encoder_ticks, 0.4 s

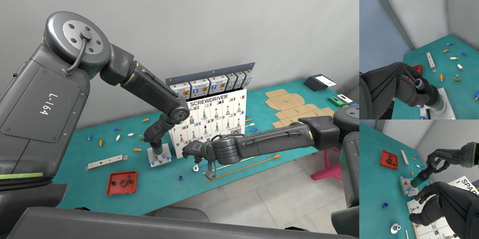R joints 83 40 -119 133 30 -45 57, 343 -28 166, 0 0 -100, 50 87 0, 31, tips 13 18 105, 20 61 105, 5 61 105, -8 34 56, -18 33 50. L joints 110 5 -141 101 113 -78 -152, 422 140 194, 20 13 -97, 61 -79 2, 31, tips 12 -17 104, 21 -61 106, 5 -61 106, -8 -36 47, -18 -35 43. Torso joints 787. Base. Head 4 52. Camera 129 6 700, 61 5 -79, 8 -100 0
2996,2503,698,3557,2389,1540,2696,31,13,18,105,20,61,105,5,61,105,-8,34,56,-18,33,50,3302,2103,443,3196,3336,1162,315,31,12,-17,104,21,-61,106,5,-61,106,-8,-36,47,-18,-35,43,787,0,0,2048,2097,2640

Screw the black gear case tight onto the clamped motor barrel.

2996,2503,698,3557,2390,1540,2696,31,13,18,105,20,61,105,5,61,105,-8,34,56,-18,33,50,3262,2138,458,3085,3486,1131,431,37,12,-14,104,20,-65,106,5,-64,106,-8,-36,47,-18,-35,43,787,0,0,2048,2098,2640
